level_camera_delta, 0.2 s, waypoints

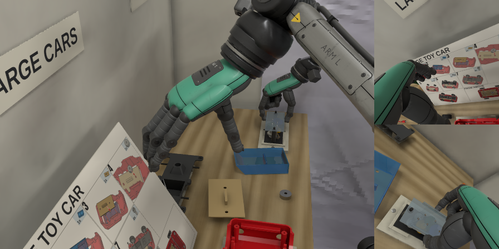R 236 585 1055, -1 100 -1, -98 -1 22, 32, tips 15 13 124, 15 76 126, 6 45 63, -10 43 56, -22 42 51. L 3 314 481, 0 100 0, 99 0 15, 96, tips 15 12 123, 21 -106 124, 4 -106 125, -13 -107 122, -28 -104 102. Base. Camera 654, -1 50 87, 100 3 0

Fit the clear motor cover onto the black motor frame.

R500500500500500500485t500505500i500496500m500500500r500500500l501499501 L500500500500500500500 B500500500
